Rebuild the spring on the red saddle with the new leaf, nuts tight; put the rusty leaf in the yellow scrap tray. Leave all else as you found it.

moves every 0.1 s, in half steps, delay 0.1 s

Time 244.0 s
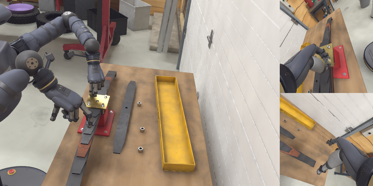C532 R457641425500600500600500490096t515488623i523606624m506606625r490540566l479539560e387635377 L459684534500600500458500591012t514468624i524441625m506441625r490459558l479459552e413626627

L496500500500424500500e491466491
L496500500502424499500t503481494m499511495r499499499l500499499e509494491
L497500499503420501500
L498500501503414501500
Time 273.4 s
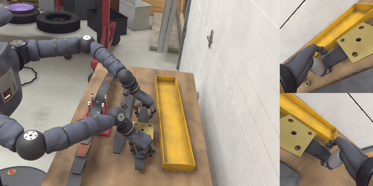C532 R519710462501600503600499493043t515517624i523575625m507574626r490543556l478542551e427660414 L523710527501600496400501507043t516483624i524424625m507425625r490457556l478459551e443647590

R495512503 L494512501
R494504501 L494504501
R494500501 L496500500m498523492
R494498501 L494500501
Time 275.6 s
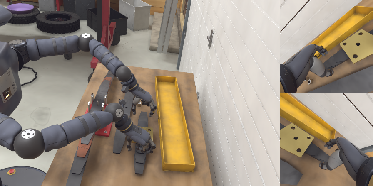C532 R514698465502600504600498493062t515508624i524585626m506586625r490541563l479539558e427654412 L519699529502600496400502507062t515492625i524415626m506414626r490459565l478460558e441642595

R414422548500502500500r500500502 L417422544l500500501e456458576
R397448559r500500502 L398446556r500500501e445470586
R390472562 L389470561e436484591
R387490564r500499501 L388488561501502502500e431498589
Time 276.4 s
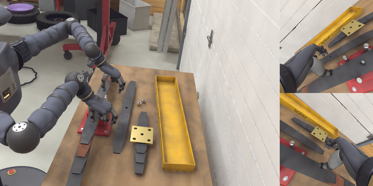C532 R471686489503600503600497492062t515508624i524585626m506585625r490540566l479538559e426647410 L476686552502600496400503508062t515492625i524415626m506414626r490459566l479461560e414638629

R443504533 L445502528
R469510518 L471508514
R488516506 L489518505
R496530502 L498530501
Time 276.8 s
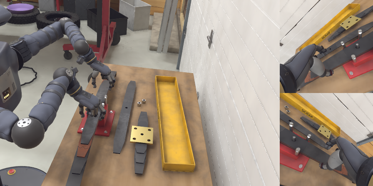C532 R463688493502600503600498492062t515508624i524585626m506585625r490540566l479538559e427647413 L468688556502600496400502508062t515492625i524415626m506414626r490459566l479461560e408640633

R501536502 L499536498
R500530500 L500528500
R500516500 L500516500
hold
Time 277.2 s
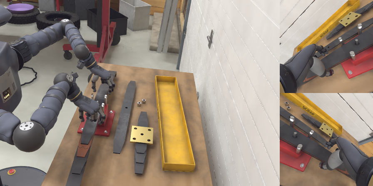C532 R463694493502600503600498492062t515508624i524585626m506585625r490540566l479538559e427650413 L468694556501600496400502508062t515492625i524415626m506414626r490459566l479461560e408642633

hold
R500500500
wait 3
R502500499 L500500500
R503500501 L503500501
hold
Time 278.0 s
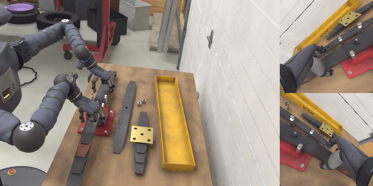C532 R464694493502600503600498492062t515508624i524585626m506585625r490540566l479538559e427650413 L468694556501600496400502508062t515492625i524415626m506414626r490459566l479461560e408642633

hold
hold
Rt500505500i500496500m500495500 L500500500t500496500i500504500m500505500
hold
Ri500496500m500495500 Lt500496500i500504500m500506500
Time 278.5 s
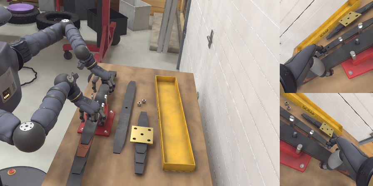C532 R464694493502600503600498492057t515510624i524583626m506583625r490540566l479538559e427650413 L469694556501600496400502508058t515490625i524417626m506417626r490459566l479461560e408642633

Rt500504500i500495500m500495500 Lt500496500i500505500m500506500
Rt500504500i500495500m500495500 L500500500t500496500i500505500m500506500
Rt500504500i500494500m500495500 Lt500496500i500505500m500506500
Rt500499500i500494500m500499500 Lt500496500i500506500m500501499
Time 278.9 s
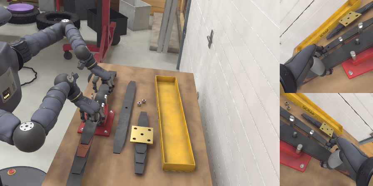C532 R464694493502600503600498492048t515514625i524577626m506577626r490540566l479538559e427650413 L469694556501600496400502508048t515486625i524423626m506423626r490459566l479461560e408642633

Rt500506499i499496499m500497499 Lt500495499i500503499m500504498
Rt501520496i499491498m500491497r500500498l500501498 Lt501482497i499508498m500510497r500500498l500499498
Rt502532492i498486496m499486495r500500497l501500497 Lt502471493i498514497m500515496r500500497l501500497
R500498500t503533491i498484496m499485495l501500497 L500498500t502467491i498516497m500517495l501500497
R500496500t503533491i498482496m499483495r500500497l501500497 L500496500t502467491i498517497m500518495r500500497l501500497
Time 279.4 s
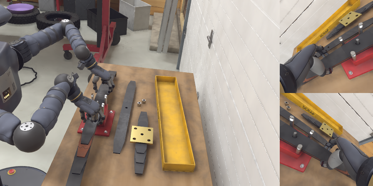C532 R464694494502600503600498492044t515517624i524576625m506576625r490540564l479539557e427650413 L469694556501600496400502508044t515484624i524424625m506424625r490459564l479461558e408642633

R499492498r500500497 L500492500r500500497
R499488498l500500498 L500488500r500500497l500500498
R500484500r500500497l500500498 L499484498r500500497l500500498
R500480500 L497482499
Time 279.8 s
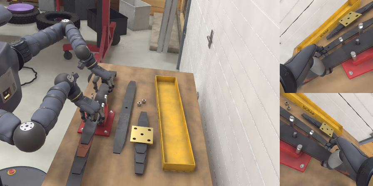C532 R464693493502600503600499492044t515516624i524575625m506575625r491540560l479539554e427649413 L469693556501600496400501508044t515484624i523425625m507425626r490460561l479461555e408642633

R497480499 L498482501r500499497l500499498
R497482499t503534491i499483497r499501498l500501499 L498482501
R497482499 L500482500
R500484500 L499484498r499499498l500499499
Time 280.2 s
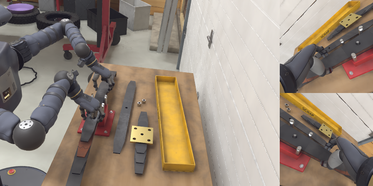C532 R464690493502600503600498492044t515516624i524575625m506575625r490540558l479540552e427647413 L469690556501600496400502508044t515484624i523425625m507425626r490459558l479460553e408641633

R500488500i498483496r500501499l500501499
L498492501
R497496499 Li499516496m499517494r500498499l500499499
Rr500501499l500501499
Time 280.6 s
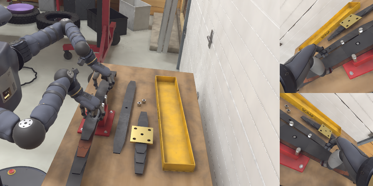C532 R464688494502600503600498492044t515516624i524575626m506575625r490541557l478541551e427647413 L469688556501600496400502508044t515484624i523425625m507425626r490458556l478459551e408641633

hold
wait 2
R497496499 L496496500
hold
L497496499
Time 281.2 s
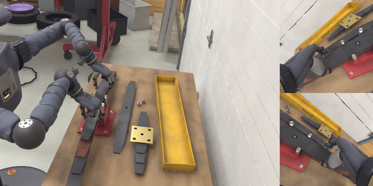C532 R464688493502600503600498492044t515516624i524575626m506575625r490542556l478542551e427647413 L469688556501600496400502508044t516484624i524425625m507425625r490457556l478458551e408641633

hold
hold
R497488499 L498488501
R497480499 L498480501e497488499
R499470498 L498470501e497484499
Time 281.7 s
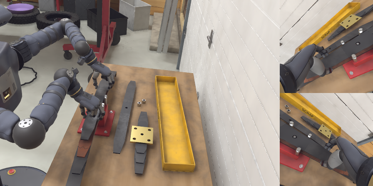C532 R464687493502600503600498492044t515516624i524575626m506575625r490542556l478542551e427646413 L469687556501600496400501508044t516484624i524425625m507425625r490457556l478458551e408640633

R501464497 L501464497t503466491e501484497
R512468492 L512468492
R526480485 L526478485
R548490471 L547490474
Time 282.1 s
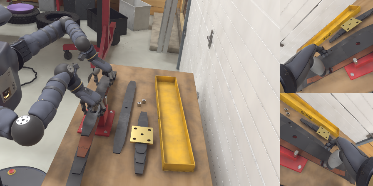C532 R466681492502600503600498492044t515516624i524575626m506575625r490542556l478542551e427643413 L471681555501600496400502508044t516484624i524425625m507425625r490457556l478458551e410637631

R566494462 L564496463
R578498456 L577496457
R583498451 L584494453e560484441
R585496450 L585496450e558486437
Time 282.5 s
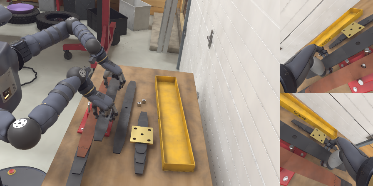C532 R482681483501600503600499492044t515516624i524575626m506575625r490542556l478542551e425645409 L487682546501600496400501508044t516484625i524425625m507425625r490457556l478458551e422635621

R586496452 L583496451e556492434
R587504451502498499500 L584506453e553500433
R586518452 L586518452e552508429
R584536453 L584536453e549520428
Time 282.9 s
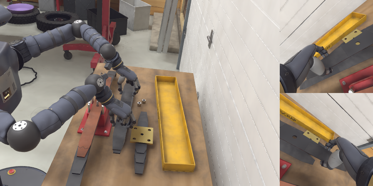C532 R501683473501600504600499493044t515516624i524575626m506575625r490542556l478542551e425647410 L505684536501600496400501508044t516484625i524425625m507425625r490457556l478458551e434634606

R580552455499500498500 L580552455499498498500e544530428
R569560463 L567560464e538532434
R553564471 L551562472e527534448
R529560483 L530560485e519534466
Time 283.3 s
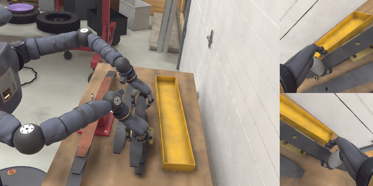C532 R516696465501600504600499493044t515516624i524575626m506575625r490542556l478542551e428653414 L520696527500600496400501507044t516484625i524425625m507425625r490457556l478458551e442641592

R514556493 L514556493e511530481
R504542498 L504542500e504520494
R498528501 L498528501
R496514502 L498516501
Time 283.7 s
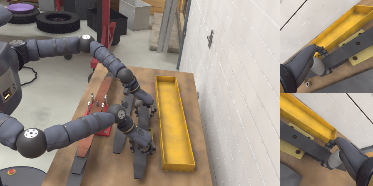C532 R519707464502600504600499493044t515516624i524575626m506575625r490542556l478542551e428658415 L523707526501600496400501507044t516484625i524425625m507425625r490457556l478458551e443646590

R496508500 L496508502
R497502499 L498500501
hold
hold
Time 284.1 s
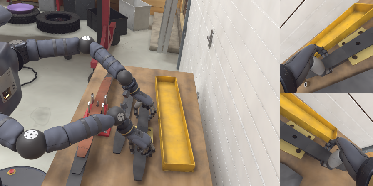C532 R518708464502600504600498493044t515516624i524575626m506575625r490542556l478542551e428659415 L522708526501600496400502507044t516484625i524425625m507425625r490457556l478458551e444647590

R498502501t502526494i499487497m500488497r500501500 L498502501t501474494i499512498m499513497
Rt501509499i500496499m500496499 Lt500491499i500504499m500504499
Rt500499500i500501500m500501500r500499500 Lt500501500i500499500m500499500
R500500500t500498500i500502500m500502500r500499500 Lt500502500i500498500m500498500
R500496500t500497500i500503500m500503500 L500496500t500503500i500497500m500497500
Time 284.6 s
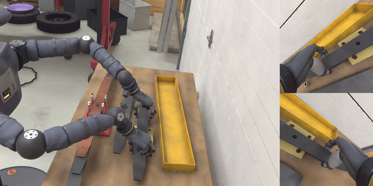C532 R518708464502600503600498493047t515514624i524577625m506577625r490542556l478542551e428659415 L522708526501600496400502507047t516486625i524424625m507424626r490457556l478458551e443647590

R500486500t500496500i500504500m500504500 L500486500t500504500i500496500m500496500
R500464500t500492500i500508500m500508500r500500503l501498502 L500464500t500507500i500492500m500492500r500502504l500502504
R496442502t500495500m500506500r500499503l501498505 L496444502t499505500r500501503l500501503
R482426509t500498500i500504500r500499507l500499504 L484426508t499502500r500502507l501502506
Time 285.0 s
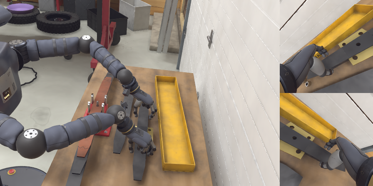C532 R518703464502600504600499493060t515508624i524583626m506583625r490541558l479540552e428656415 L522703526501600496400502507059t516492625i524417625m507417626r490458558l478459553e443644590

R464422518l500499503 L465422520r500501504l501500503e481454534
R438436533l500499505 L440436533t500499500r500500504l500500503
R416458547t500501500r500500502 L417458544t500499500r500500502l500500502
R400482555r500500502l500500503 L400480555r500500502
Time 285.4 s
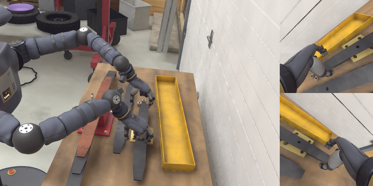C532 R509689469502600504600498493062t515508624i524585625m506585625r490541564l478539558e426649410 L513689531502600496400502507062t515492625i524415625m507415626r490459563l478460557e437637602

R392494561 L392494561
R386500562 L387500564501502502500r500500502l501500501e432498588
R384500563r500500501 L386502562r500501501e426500584
R389502561501502502500 L390500558r500501501e423510579
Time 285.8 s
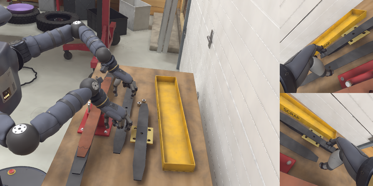C532 R486687481503600503600498493062t515508624i524585625m506585625r490540565l478539559e425648408 L490687544502600496400502508062t515492625i524415625m507415626r490459565l479460559e423636621

R398502556 L398502556l500501501e424514567
R420502545 L422502544e438512550
R442502532 L444504531e453510535
R469508518 L470510515
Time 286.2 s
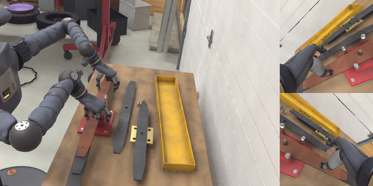C532 R466687492503600504600498492062t515508624i524585625m506585625r490540566l478539559e427647412 L471687555502600496400502508062t515492625i524415625m507415626r490460566l479461560e409639632

R488516506 L488518506
R498530501 L498528501
R500538500 L500536500
R500530500 L500530500
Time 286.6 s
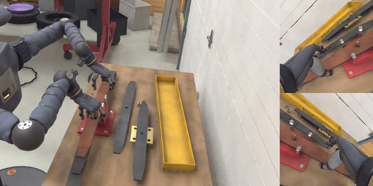C532 R464692493502600504600498492062t515508624i524585625m506585625r490540566l478539559e427650413 L468692556501600496400502508062t515492625i524415625m507415626r490460566l479461560e408641633

R500514500 L500516500
R500506500
R500502500 L499500498
hold
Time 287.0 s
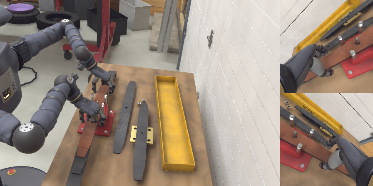C532 R463695493502600504600498492062t515508624i524585625m506585625r490540566l478539559e427651413 L468695556501600496400501508062t515492625i524415625m507415626r490460566l479461560e408642633

hold
L500500500
hold
hold
L502500499
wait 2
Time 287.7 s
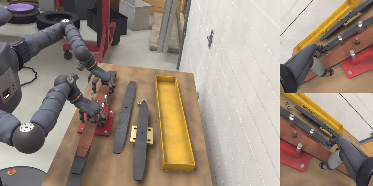C532 R464695493502600504600498492062t515508624i524585625m506585625r490540566l478539559e427651413 L469695556501600496400501508062t515492625i524415625m507415626r490460566l479461560e409642633

R500500500
hold
Rt500505500i500495500m500495500 Lt500496500i499505500m500505500
R501500502 L501498502
Ri500495500m500495500 Lt500496500i500505500m500505500
Rt500504500i500495500m500495500 Lt500496500i500505500m500506500
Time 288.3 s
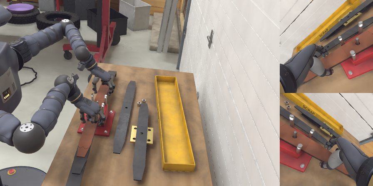C532 R464695494502600504600499492053t515513624i524580626m506580625r490540566l478539559e427651413 L469695556501600496400501508054t515488625i523419625m507419626r490460566l479461560e408642633

Rt500504500i500495500m500495500 Lt500496500i500505500m500506500
Rt500504500i500495500m500495500 Lt499496500i500505500m500506500
Rt500499500i500495500m500499500 Lt500501500i500505500m500501500
Rt501511498i499494499m500495498r500500499l501500499 Lt500494500i500503500m500504499
Rt502524495i498489498m500489497r500500497l501500497 Lt501481497i499508499m499509497r500500498l500499498
Rt503535491i498485496m499485495 Lt502468492i499513497m499515495r500500497l501500497
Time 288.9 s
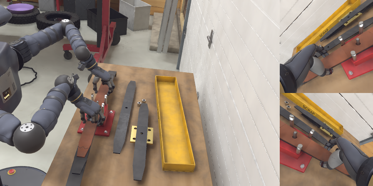C532 R464695494502600504600499492046t515515624i524575626m506576625r490540565l479539559e427651413 L469695556501600496400501508047t515486625i524425626m507424626r490460566l479461560e408642633

Rt503533492r500500497l501500497 Lt503467491i498515497m499516495r500500497l501499497
R500496500t503534491i499482496m499483495r500500497l501501497 L500498500t503466490i498518496m500519494r500500497l501499497
R500494500 L500494500r500500497
R500490500r500500497l500500498 L500490500r500500497l500500498
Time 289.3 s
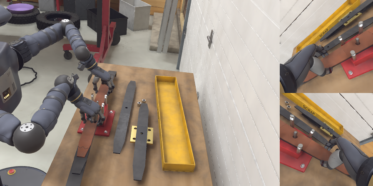C532 R464695494502600504600499492044t515516624i524575625m506575625r491540561l480540555e427651413 L469695556501600496400501508044t515484624i523425625m507425625r490460562l479460556e408642633

R500486500i498483496r499500497l500500498 L500486500r500500497l500500498
R499482498499500498500 L498482501
R497478499 L497478499i499517496r500499497l500499498
R497476499m500484495r500501498l500501499 L497476499
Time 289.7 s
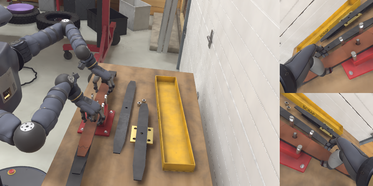C532 R464693494502600503600499492044t515516624i524575625m506575625r490540558l479540553e427649413 L469693556501600496400501508044t516484624i523425625m507425625r490460559l479460554e408642633

R497474499 L500476500
R497474499 L498476501r499499499l500499498
R498470501r500501499l500501499 L497470499
R498472501 L497470499
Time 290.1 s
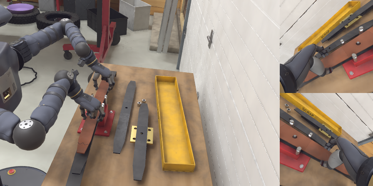C532 R464689494502600503600498492044t515516624i524575625m506575625r490541557l479541552e427647414 L469689556501600496400501508044t516484624i524425625m507425625r490459557l478459551e408640633

R497474499 L497472499r500498499
R497476499r500502499 L497476499
R499476498 L497478499
R498480501 L498480501
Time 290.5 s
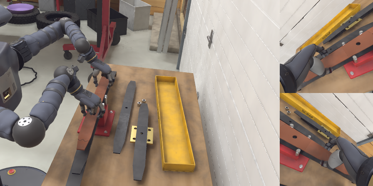C532 R464684494502600503600498492044t515516624i524575625m506575625r490543556l478542551e427644414 L469684556501600496400501508044t516484624i524425625m507425625r490457556l478458551e408639633

R498482501 L498482501
R497486499 L499484498
R499488498
hold
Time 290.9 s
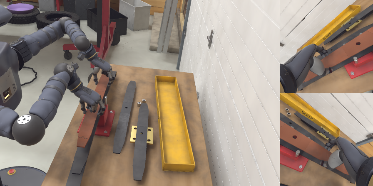C532 R464681494502600503600498492044t515516624i524575625m506575625r490543556l478542551e427643414 L469681556501600496400501508044t516484624i524425625m507425625r490457556l478458551e408638633

hold
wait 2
R496496500
L496494500
R496496500
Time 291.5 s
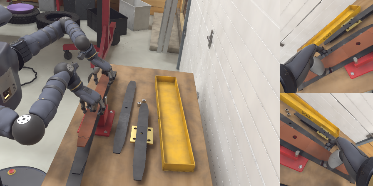C532 R464681494502600503600498492044t515516624i524575625m506575625r490543556l478542551e427643414 L469682556501600496400501508044t516484624i524425625m507425625r490457556l478458551e408638633

L496494500
hold
hold
B501500501
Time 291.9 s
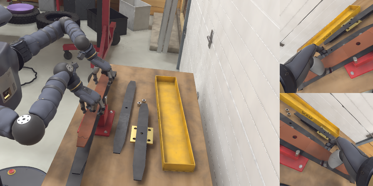C532 R464681494502600503600498492044t515516624i524575625m506575625r490543556l478542551e427643414 L469681556501600496400501508044t516484624i524425625m507425625r490457556l478458551e408638633

B510500507
B525500519
R504498500 B540501535
L510502502 B549503548
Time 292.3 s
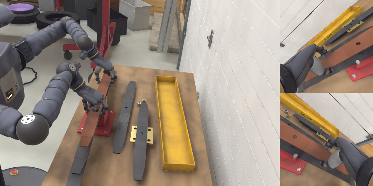C532 R472681496502600504600498495044t515516624i524575625m506575625r490543556l478542551e439643415 L475681558502600497400502505044t516484624i524425625m507425625r490457556l478458551e413638634

B549503548
B542503540
B528502527
hold
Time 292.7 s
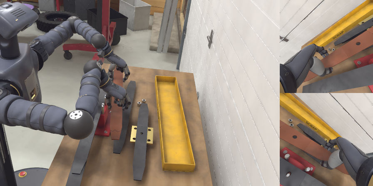C532 R492682510501600503600499505044t515516624i524575625m506575625r490543556l478542551e466643425 L489682572501600496400501494044t516484624i524425625m507425625r490457556l478458551e417638640

R490490494 L490490494
Le501490497
hold
hold
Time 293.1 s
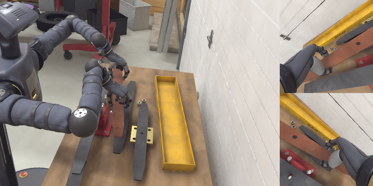C532 R491681510502600504600498506044t515516624i524575625m506575625r490543556l478542551e467643426 L487681573502600497400502493044t516484624i524425625m507425625r490457556l478458551e416637640

hold
hold
hold
hold
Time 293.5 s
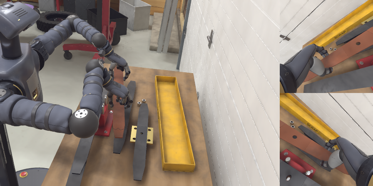C532 R492681510501600504600498506044t515516624i524575625m506575625r490543556l478542551e467643426 L488681572502600496400501494044t516484624i524425625m507425625r490457556l478458551e416637640

hold
R511500499 L512500501 B500500500
R525504501 L525504501
R546512502500502500500 L550510502500502500500
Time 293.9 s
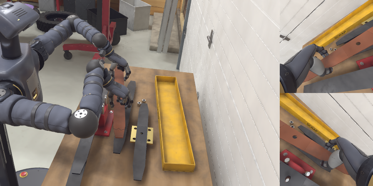C532 R494682510501600503600498506044t515516624i524575625m506575625r490543556l478542551e467644426 L490682572502600496400501494044t516484624i524425625m507425625r490457556l478458551e418638639

R565518501 L571516502
R582522503500502500500 L587522503500502500500
R591522503 L596522503500502500500e554500468
R593516502501504497500 L600516503499504498500e557498462
